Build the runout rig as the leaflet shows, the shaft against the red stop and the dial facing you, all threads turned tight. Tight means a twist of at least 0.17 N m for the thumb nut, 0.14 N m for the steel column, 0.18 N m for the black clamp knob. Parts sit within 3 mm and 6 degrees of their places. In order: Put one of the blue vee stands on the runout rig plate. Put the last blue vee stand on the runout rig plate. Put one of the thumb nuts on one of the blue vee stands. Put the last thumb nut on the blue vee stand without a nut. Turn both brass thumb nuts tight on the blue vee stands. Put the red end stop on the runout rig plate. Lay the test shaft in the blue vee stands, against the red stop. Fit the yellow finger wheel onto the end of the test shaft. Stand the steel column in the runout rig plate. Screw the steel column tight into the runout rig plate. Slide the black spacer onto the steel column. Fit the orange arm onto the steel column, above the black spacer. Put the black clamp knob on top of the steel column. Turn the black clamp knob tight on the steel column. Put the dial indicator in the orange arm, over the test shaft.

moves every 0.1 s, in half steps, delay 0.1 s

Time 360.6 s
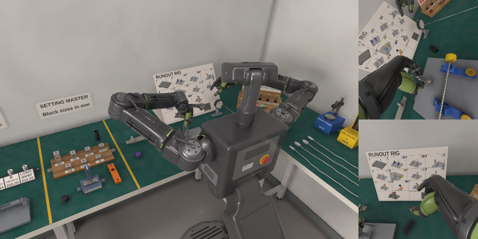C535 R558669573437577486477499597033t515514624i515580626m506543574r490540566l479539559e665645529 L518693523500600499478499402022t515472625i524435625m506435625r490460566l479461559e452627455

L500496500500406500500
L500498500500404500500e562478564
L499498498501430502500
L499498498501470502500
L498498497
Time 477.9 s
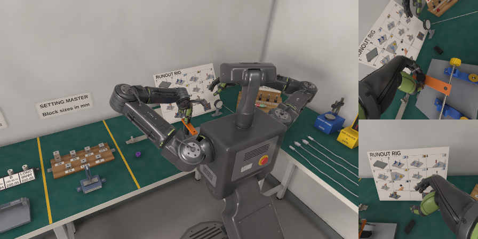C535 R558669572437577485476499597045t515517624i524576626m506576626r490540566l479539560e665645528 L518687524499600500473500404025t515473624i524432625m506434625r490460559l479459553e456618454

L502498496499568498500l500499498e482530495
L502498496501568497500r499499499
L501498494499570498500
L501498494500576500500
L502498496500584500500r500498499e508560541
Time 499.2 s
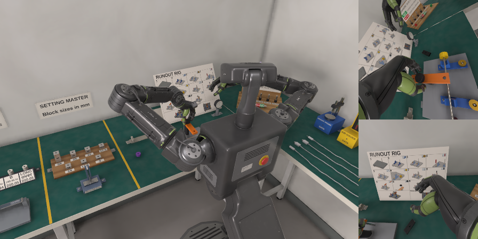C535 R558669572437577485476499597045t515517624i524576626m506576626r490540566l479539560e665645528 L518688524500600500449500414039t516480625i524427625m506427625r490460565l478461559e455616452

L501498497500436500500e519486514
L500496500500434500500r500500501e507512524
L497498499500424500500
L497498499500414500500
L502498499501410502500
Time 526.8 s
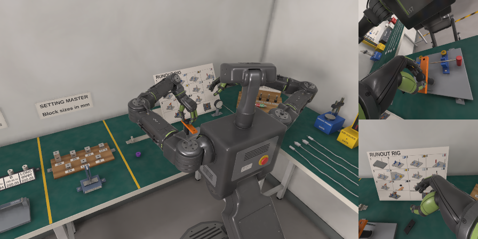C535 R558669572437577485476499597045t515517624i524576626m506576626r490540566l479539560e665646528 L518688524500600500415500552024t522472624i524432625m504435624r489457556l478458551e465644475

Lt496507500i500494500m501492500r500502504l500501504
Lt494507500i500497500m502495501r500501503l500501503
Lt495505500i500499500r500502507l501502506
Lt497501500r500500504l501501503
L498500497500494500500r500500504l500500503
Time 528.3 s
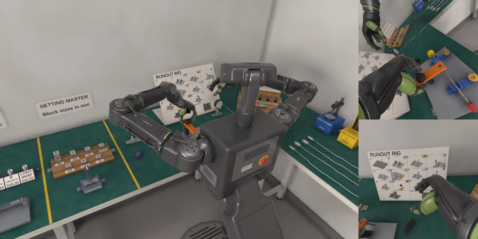C535 R558669572437577485476499597045t515517624i524576626m506576626r490540566l479539560e665645528 L518688524499600500414499448039t515480624i524427625m506427625r490460566l479461559e450633455

hold
hold
hold
Lt500490500i500510500m500511500
Lt500493499i499503500m500504499
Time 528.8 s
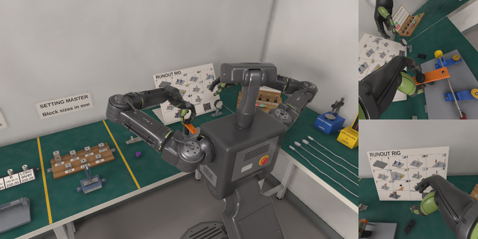C535 R558669572437577485476499597045t515517624i524576626m506576626r490540566l479539560e665645528 L518688524500600500428500431039t515480624i524427625m506427625r490460566l479461559e450628453

Lt500498500i500502500m500503500
Lt500499500i499501500m500502499
Lt501486497i499509499m500509498r500500498l500500499
Lt502473491i498515496m500515494r500500497l500500497
Lt503472490i498515495m500515494l501500497
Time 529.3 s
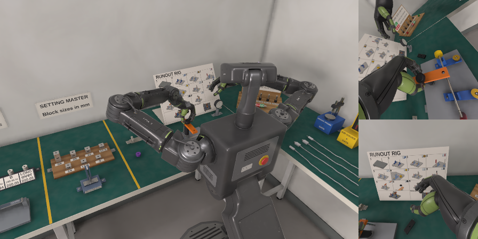C535 R558669572437577485476499597045t515517624i524576626m506576626r490540566l479539560e665645528 L518688524500600500428500431026t515473624i523432625m506433625r490460566l479461559e450628453

Lt503471489i498515495m499516494r500500497
Li498515495r500500497l501499498
Lt503471489m499516494l501499498
L501498497500506500500t503470488i498516495r500500497l500500498
L501496497500520500500m500516493l500500498
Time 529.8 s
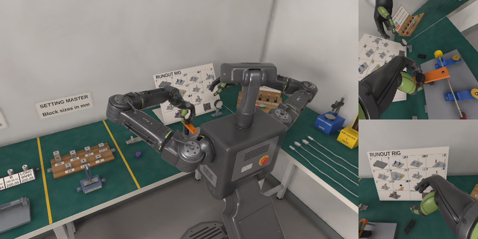C535 R558669572437577485476499597045t515517624i524576626m506576626r490540566l479539560e665645528 L518688524500600500427500432023t515472624i524434625m505434625r490460561l479460555e450628453

L501496497500532500500t503469488r500499497l500500498e498526511
L501496497500536500500t502469487l500499498
L501496497500538500500t500470488r500499498l500499498
L502496496502538499500t498471488m501514494r500499498
L501496494502538499500t495472489i498516495m501512495l500499499e509520521
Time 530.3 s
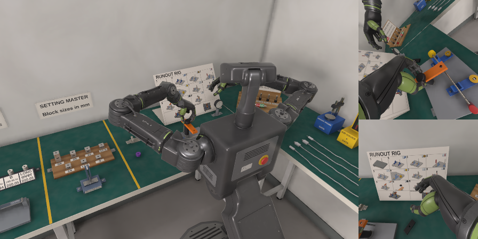C535 R558669572437577485476499597045t515517624i524576626m506576626r490540566l479539560e665645528 L518688525500600500410500456022t521472624i523433625m505436625r490459557l478459552e450635456

L503496493500538500500
L502496492498538501500t490473489r500498499
L499496496500538500500i499515495m500511495
L499498498500538500500t489474490i499512496m500512495
L499498498500538500500t488475490
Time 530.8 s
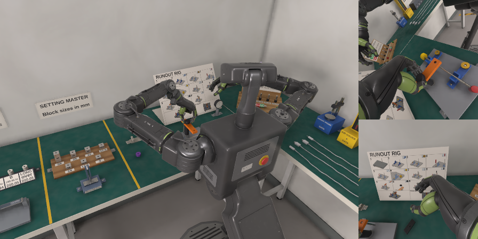C535 R558669572437577485476499597045t515517624i524576626m506576626r490540566l479539560e665645528 L518688524500600500401500490021t524471624i523435625m505436625r490457556l478458551e453640462

L499496498500538500500t486475491i499511497e522508529
L499496498500538500500
L501498494500532500500t488474490i498514496
hold
L501498494500506500500
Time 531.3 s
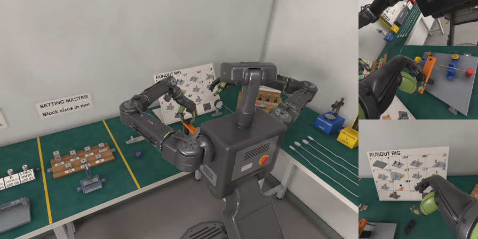C535 R558669572437577485476499597045t515517624i524576626m506576626r490540566l479539560e665645528 L518688525501600500402500519023t520472624i524433625m505436625r490457556l478458551e458643468

Lt487474490i499513496m501511495
L499498496
Lt495486496i500508498m501506498
Lt499499500i500501500m500501500
Lt501502500i499497500m499499500
Lt501504500i499495500m499497500
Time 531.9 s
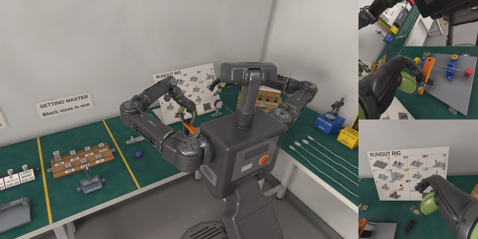C535 R558669572437577485476499597045t515517624i524576626m506576626r490540566l479539560e665645528 L518688524501600500402501520024t520473624i524434625m505435625r490457556l478458551e458643469

Lt499507500i499492500m500493500r500501502l500501501
Lt496506500i500494500m501492500r500502504l501502503
Lt495504500i500497500m501495500r500503505l501502506
Lt496501500m501498500r500502506l500500504
L499498496500498500500t498499500m501500500r500500504l500501503
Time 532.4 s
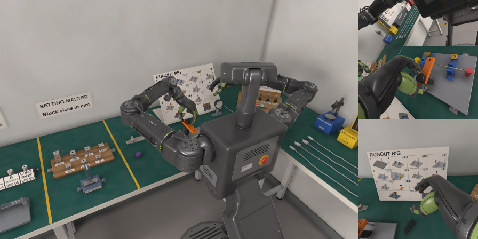C535 R558669572437577485476499597045t515517624i524576626m506576626r490540566l479539560e665645528 L518688524501600500402501521039t518481624i523426625m505427625r490459559l479460554e458643469

L498498497500492500500t499499500r500500504l500500502
L498500497500472500500e485488481
L498500497501440502500l500500502
L498498497501416502500r500500502
L498498494500406500500e470454443
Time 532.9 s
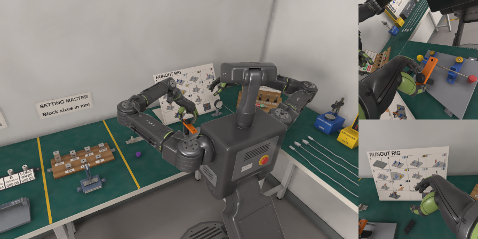C535 R558669572437577485476499597045t515517624i524576626m506576626r490540566l479539560e665645528 L518689524500600500400500497039t516480624i523426625m506427625r490460565l478460558e454641464

L501498494501424497500l501500501
L501496497501462497500
hold
hold
hold
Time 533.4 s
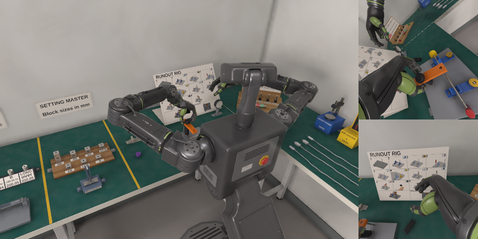C535 R558669572437577485476499597045t515517624i524576626m506576626r490540566l479539560e665645528 L518689524500600500415500447039t516480624i523426625m506427625r490460566l479460559e450633455

Lt499489500i500510500m500511500
Lt500493499i500503500m500504499r500500499
Lt500497500i500503500m500503500
L501498497t500497499i500503499m500504498
Lt501483496i499510498m500511497r500500498l500500498
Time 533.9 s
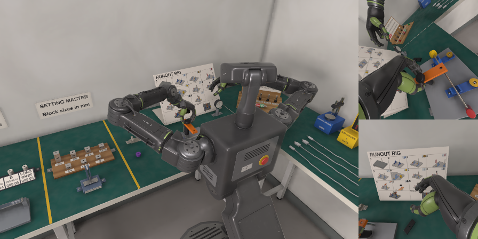C535 R558669572437577485476499597045t515517624i524576626m506576626r490540566l479539560e665645528 L518689524501600500415500447029t515474624i523430625m506431625r490460566l479460559e450633455

Lt503471490i498516496m499516494r500500497
Lt504466486i498517495m499517493l500500497
Lt503469488i498515496m499516494r500500497
L499496498500506500500t502476492i499511497m500512496r500500497l501499498
L501496497500522500500t502474491i498513496m500514495l501499498
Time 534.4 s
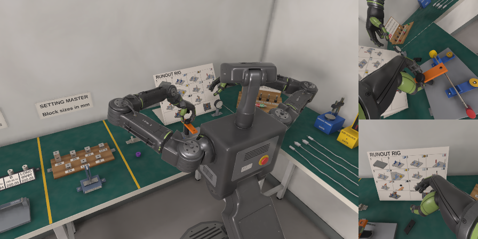C535 R558669572437577485476499597045t515517624i524576626m506576626r490540566l479539560e665645528 L518689524501600500415500448023t516472624i523433625m505434625r491460562l479460556e450633455

L501496497500534500500t502472489i498514495r500500497l500499498
L501496497500536500500t501470488i498515495m500515494l500500498
L501496497502536499500t499469488i499516495r499500497l500500498e512514521
L499496496502538499500r499499498l500500498
L501496494500538500500t495470488l500499498
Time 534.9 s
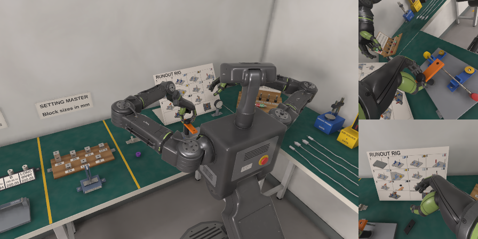C535 R558669572437577485476499597045t515517624i524576626m506576626r490540566l479539560e665645528 L518689524501600500404501473023t521472624i523433625m505435625r490460559l479459553e451638459

L502496496500536500500
L502496496500538500500t493472489i498514495m501512495r500499499
L501496494500538500500t493473490i498514496m501510496r500499499
L501496494500538500500t492474491l500500499
L500496493498538501500t491475491i498513496m501509496r500499499e526500528
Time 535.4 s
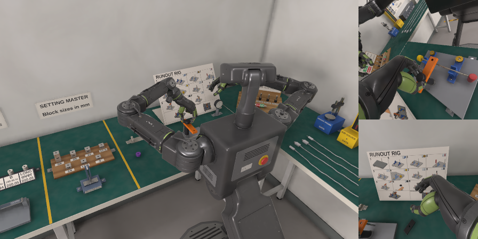C535 R558669572437577485476499597045t515517624i524576626m506576626r490540566l479539560e665646528 L518688525501600500400501507022t521472624i524433625m505436625r490458557l478459552e456643466

L500496493498538501500t490476491
L500496493500540500500t488476491m501508496r500499499
L500498493500532500500t487476491
L501498497501516502500
Lt488475490i498510497m500512495
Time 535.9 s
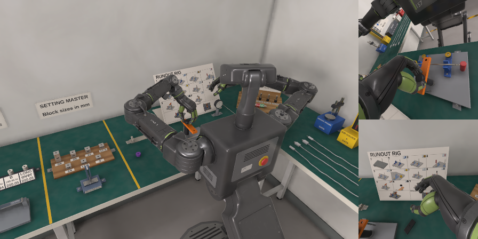C535 R558669572437577485476499597045t515517624i524576626m506576626r490540566l479539560e665646528 L518688524501600500408501540022t521472624i524436625m506434625r490457556l478459551e461644472

Lt488473489m500513495
hold
R508500502500498500500t500503500i500498500m500498500 Lt495485495i500506498m501507497
R529502512500492500500t500509499i500495499m500495499r500500499l500501498 Lt499499500i500501500m500501500
R552506523500486500500t500504499i500497499m500498499r499500500l500500499 Lt500502500i500498500m500498500
R571510532500480500500t499500500i500500499 Lt499504500i500496500m500496500
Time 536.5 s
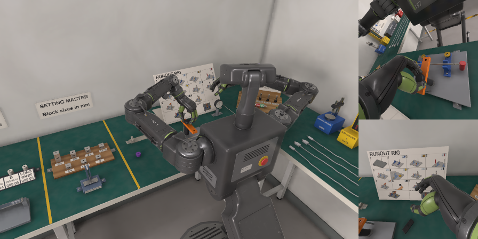C535 R559669572438577484475499597042t515518624i524575626m506575626r490540566l479539560e666647526 L518688524500600500408501540022t521472624i524435625m505434625r490457556l478459551e462644473

R581512540501478502500t500497501i500502501r500500501l500500501 Lt497509500i500490500m500490500r500501502l500501501
R585514542503476501500m500501501e518506481 Lt494510499i500490500m501491500r500501504l500501504
R580512538502476499500e511502488 L497490499t494508499i500494500m501494500r500503504l501502506
R569510531502480499500e502500496 L496474498t496502500r500501506
R553508522502484499500 L495458496500498500500r500501503l500500502
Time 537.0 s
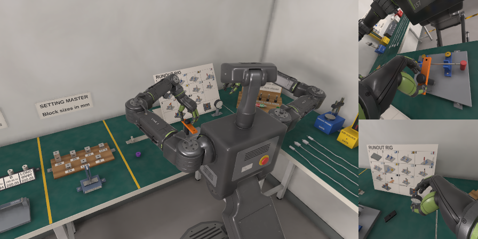C535 R581673582441576473456499590040t515520625i524575626m506574625r490540566l479539560e672649520 L519688524500600500409500541042t518482624i524425625m506425625r490458558l478460553e462643473

R538504513500488500500 L488446496497490499500r500500502l500500502
R524502508500492500500 L479452494494478499500t499499500r500500502
R512500504 L470470494490462499500l501501503
R503498501 L461486492487450499500r500500502l501500502e468490463
L457492490486446497500r500500502e464492457
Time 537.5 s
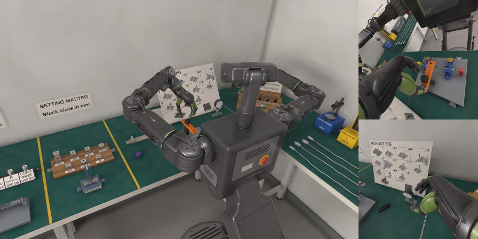C535 R593675588445576466446498584040t515520625i524575626m506575626r490540566l479539560e672650520 L514677524501600496403502525043t515482624i524425625m506424625r490460564l478461558e459638469

L456492491487446494500r500500502e463494452
L457494493488448493500
L458494492488448493500
L456492491487446492500
L456492491487446492500
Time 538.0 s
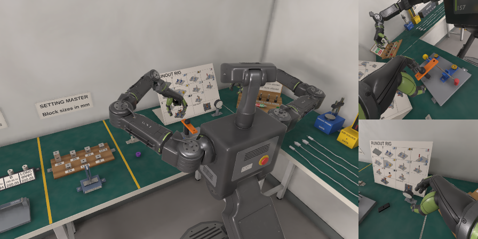C535 R593675588445576466446498584040t515520625i524575626m506575626r490540566l479539560e672650520 L503675522511598485404507473043t515482624i524425625m506424625r490460566l479461559e449637456

L456494491490448492500e475492444
L457494490490448492500
L456492488488448493500
L455492489489448491500
L455494489491448489500
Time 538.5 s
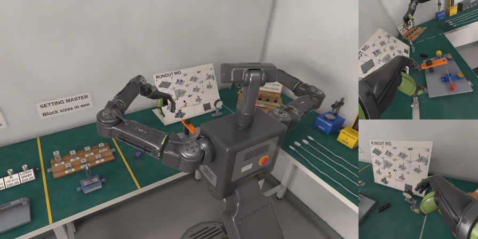C535 R593675588445576466446498584040t515520625i524575626m506575626r490540566l479539560e672650520 L491673520527595484430508429043t515482624i524425625m506424625r490460566l479461559e442636440

L456494488492446488500e487494437
L456494488497446488500e489494433
L457494485498448487500e492498438
L457494485497448488500
L456494488496448486500
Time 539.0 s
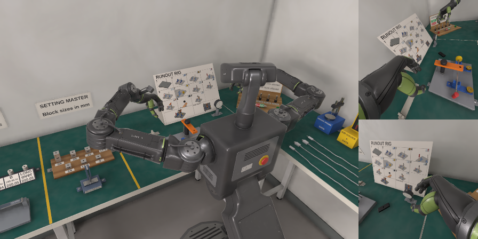C535 R593675588445576466446498584040t515520625i524575626m506575626r490540566l479539560e672650520 L480672517544590497475509404043t515482624i524425625m506424625r490460566l479461559e438636422

L456494488497448485500
L458494487498446487500
L460492486497446488500
L460492486497446485500
L460494486500446486500e507496460
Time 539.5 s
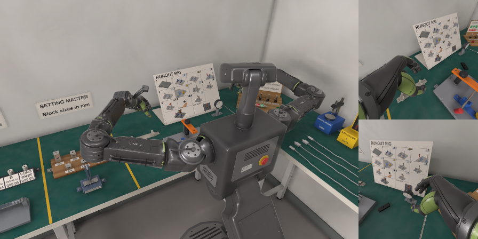C535 R593675588445576466446498584040t515520625i524575626m506575626r490540566l479539560e672650520 L468670515551584519526506404043t515482624i524425625m506424625r490460566l479461559e438636407

L462494487502450489500
L467492491503456491500
L473494492503466491500
L481496493502476492500
L489498495501484494500
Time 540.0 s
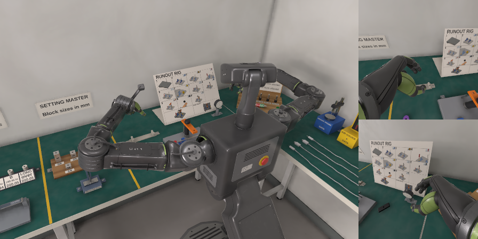C535 R593675588445576466446498584040t515520625i524575626m506575626r490540566l479539560e672650520 L458669514547577543565502424043t515482624i524425625m506424625r490460566l479461559e440637399

L495498496502490499500
L498498497500496500500
hold
hold
hold
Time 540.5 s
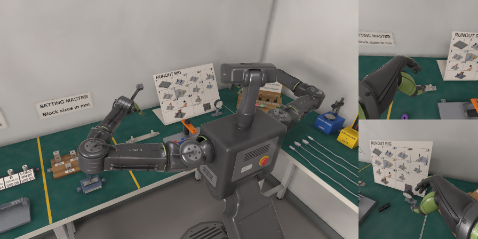C535 R593675588445576466446498584040t515520625i524575626m506575626r490540566l479539560e672650520 L457669513545576547571501430043t515482624i524425625m506424625r490460566l479461559e440637398

hold
R486506500
R469516501500502500500
R452528503500504500500
R444534506500506500500
R438538505500506500500
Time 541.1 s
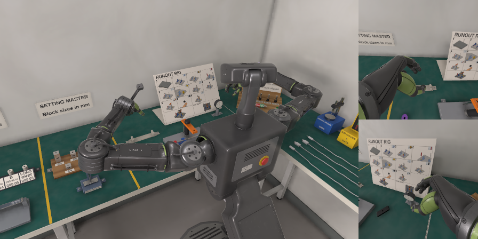C535 R585680589444576467448499585040t515520625i524575626m506575626r490540566l479539560e670650523 L457669513545576547571501429043t515482624i524425625m506424625r490460566l479461559e440637398

R443538504502506499500e474500522
R457536500502504499500e481500518
R473534496e488502511
R486534493500502500500
R489532491
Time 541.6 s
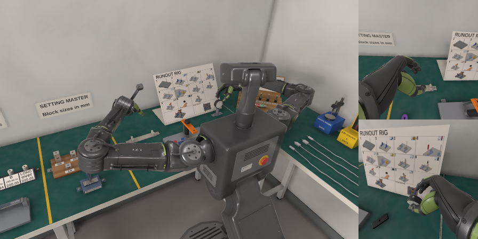C535 R573691590444577469451499587040t515520625i524575626m506575626r490540566l479539560e664651528 L456669513545576547571501429043t515482624i524425625m506424625r490460566l479461559e440637398

R492526491
R494518494
R495512496
hold
R501500497
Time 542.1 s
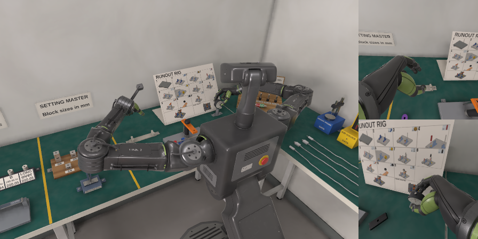C535 R571697589444577470451499587040t515520625i524575626m506575626r490540566l479539560e663652529 L456669513545576547571501429043t515482624i524425625m506424625r490460566l479461559e440637398

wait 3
R502498499t500506500i500493500m500494500
R504498499
Rt500506500i500493500m500494500
Rt500505500i500493500m500494500
Rt500505500i500493500m500494500
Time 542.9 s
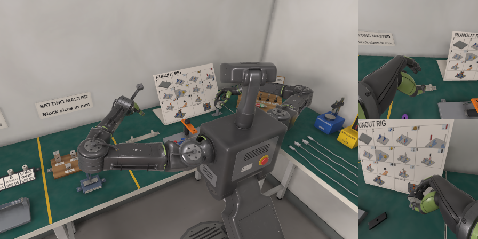C535 R572697589444577470451499587028t515525625i524568626m506569626r490540566l479539560e663653529 L456669513545576547571501429043t515482624i524425625m506424625r490460566l479461559e440637398

Rt500505500i500493500m500494500
Rt500505499i500492499m500494499
Rt500500499i500497499m500494499
Rt500505499i499496499m500498499
Rt501515496i498493498m500496498r500501498l500500498
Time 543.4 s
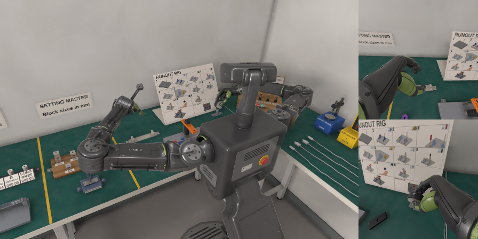C535 R572697589444577470451499587017t515529625i524560626m506562626r490540566l479539560e663653529 L456669513545576547571501429043t515482624i524425625m506424625r490460566l479461559e440637398

Rt502523493i498490496m500493496r500500497l501500497
Rt502524492i498488496m500490496
Ri498487495r500500497l501501497
Rm499490496r500500497
R499494498l500500498
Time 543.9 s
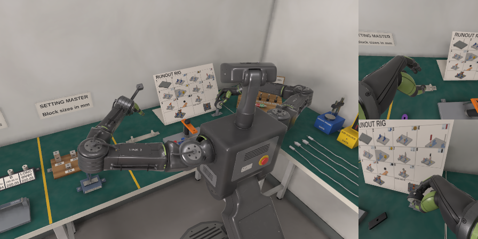C535 R572697589444577470451499587015t515531624i524560626m507561625r490540564l479539557e663653529 L456669513545576547571501429043t515482624i524425625m506424625r490460566l479461559e440637398

R499490498t503522493r500500497l500500498
R501484497
R502478499t504522492r500500497l500501498
R500466500
R498452497
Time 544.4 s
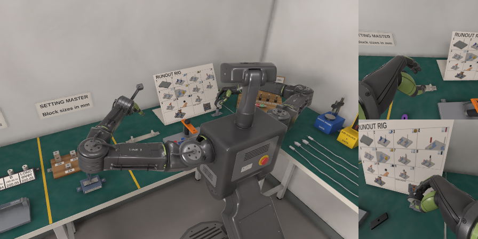C535 R572696589444577470451499587015t514531624i524560626m506561625r490540559l479540554e664652529 L456669513545576547571501429043t515482624i524425625m506424625r490460566l479461559e440637398

R488440486r500501498l500501498
R473436474
R448446455
R430462438r499502499e483476511
R420472431e479478516
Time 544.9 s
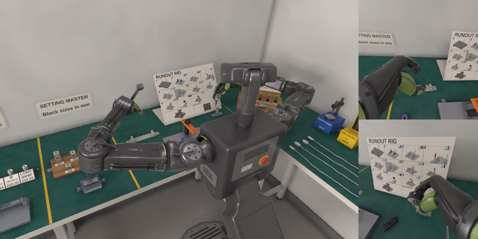C535 R565681584444577470451499587015t515531624i524560626m506561625r491541556l478542551e663649529 L457669513545576547571501429043t515482624i524425625m506424625r490460566l479461559e440637398

R420472431e473482520
R421472432e463476524
R423472431
R425472430500498500500
R423470431
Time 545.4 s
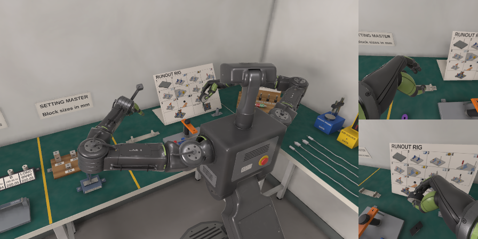C535 R543674565444577470451499587015t515531624i524560626m506561625r490543556l478542551e655642535 L456669513545576547571501429043t515482624i524425625m506424625r490460566l479461559e440637398

R423472431
R423472431498500501500e430464525
R423472431
R423472431
R424472433
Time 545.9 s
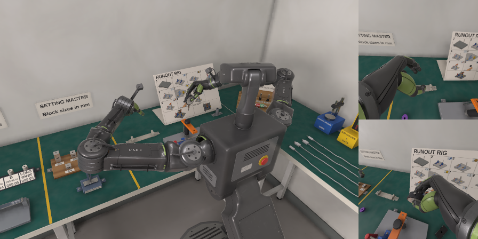C535 R523667549444577469450499587014t515531624i524560626m506561625r490543556l478542551e637634542 L456669513545576547571501429043t515482624i524425625m506424625r490460566l479461559e440637398

R425472434e409466508
R435476442e419468501
R446480452e431476498
R462484465
R477488477
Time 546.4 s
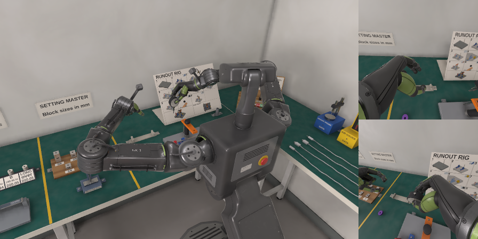C535 R500660530444577469451499587014t515531624i524560626m506561625r490543556l478542551e614626544 L456669513545576547571501429043t515482624i524425625m506424625r490460566l479461559e440637398

R489492488
R496494493
hold
hold
hold
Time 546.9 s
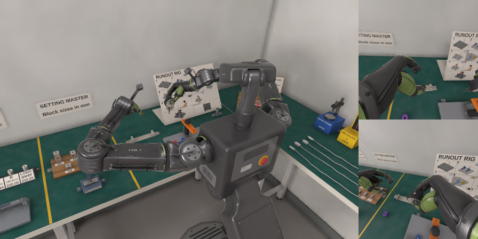C535 R496659527444577469451499587014t515531624i524560626m506561625r490543556l478542551e609625544 L456669513545576547571501429043t515482624i524425625m506424625r490460566l479461559e440637398

hold
hold
R507498500
hold
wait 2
Rt505522492 B497498500
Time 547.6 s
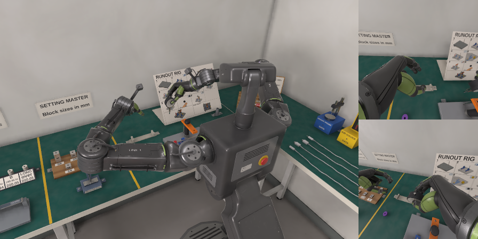C535 R497659527444577469451499587014t515531624i524560626m506561625r490543556l478542551e609625544 L456669513545576547571501429043t515482624i524425625m506424625r490460566l479461559e440637398

B487492500
B474484499
B462476499
B455472498
B454471499
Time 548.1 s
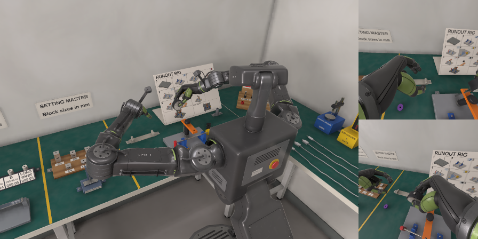C535 R507659522444577469451499587014t516531624i524560626m506561625r490543556l478542551e621624538 L466669508546576546571501429043t515482624i524425625m506424625r490460566l479461559e450637392

B458474499
B467480499
B479488499
Rt503522492 B493495500
hold
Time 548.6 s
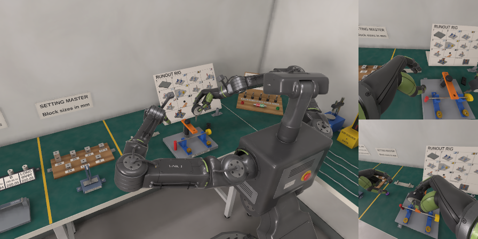C535 R531658509443577470451498587014t516531624i524560626m506561625r490543556l478542551e641625526 L490668496545576547570502429043t515482624i524425625m506424625r490460566l479461559e471637381

hold
hold
hold
hold
hold
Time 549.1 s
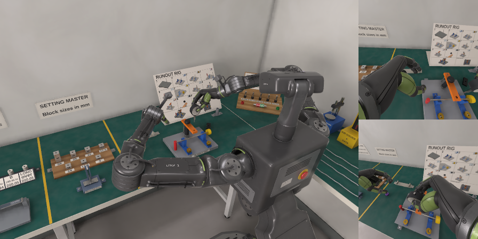C535 R529659510444577469451499587014t516531624i524560626m506561625r490543556l478542551e641625527 L488669497546576546570501429043t515482624i524425625m506424625r490460566l479461559e471637381

hold
hold
hold
R502522499t502522493
R500546500501500502500
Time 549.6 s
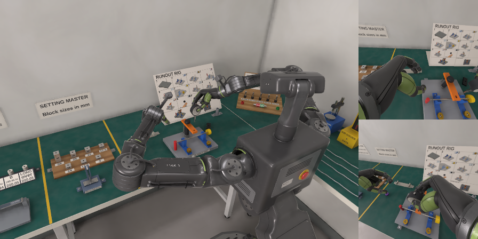C535 R529660511444577470451499587014t516531624i524560626m506561625r490543556l478542551e641625527 L488669497546576546570501429043t515482624i524425625m506424625r490460566l479461559e471637381

R500548500
R502534499
R503516498
hold
R504498499
